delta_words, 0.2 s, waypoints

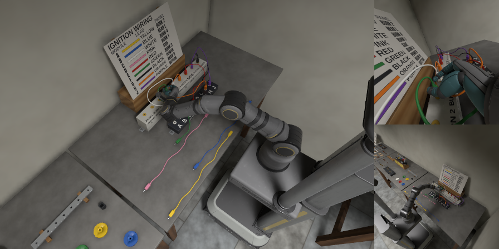R -100 894 772, -56 41 72, 78 -2 62, 9, tips 13 24 104, 13 55 105, 5 36 60. Base. Camera 1873, 1 85 52, 100 -1 0

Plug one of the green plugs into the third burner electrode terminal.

R right 0 tipaway 0 close 5t499504500i500495500m500501502 B500500500
